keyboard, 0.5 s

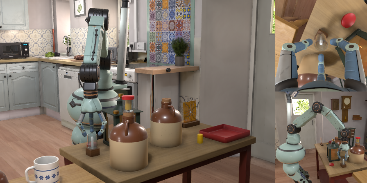R -197 395 1361, 0 100 1, 77 -1 64, 55, tips 0 -35 146, 31 18 146, -31 18 146. Base. Camera 498, 0 16 99, 100 1 0

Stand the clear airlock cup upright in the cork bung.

> f12 x16 thumb 0 10 1 index -7 -4 1 middle 6 -3 1
